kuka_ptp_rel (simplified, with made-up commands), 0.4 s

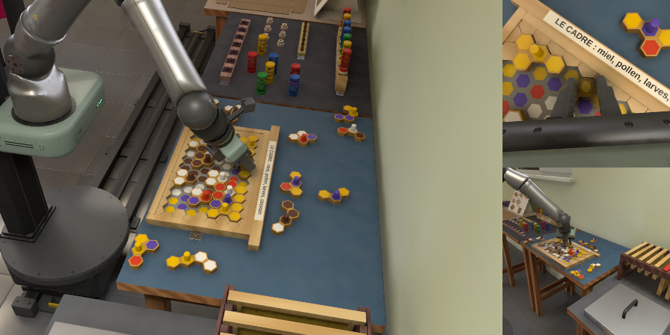R joints 11 36 -20 100 62 49 -110, 612 -147 35, 43 36 -83, 64 -77 0, 26. Torso joints 348. Base. Camera 700 -995 779, -7 74 -67, 99 14 6

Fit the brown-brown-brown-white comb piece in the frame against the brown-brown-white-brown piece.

PTP_REL {A1 -1.73, A2 -0.84, A3 -3.04, A4 -5.14, A5 -6.15, A6 3.45, A7 9.04}
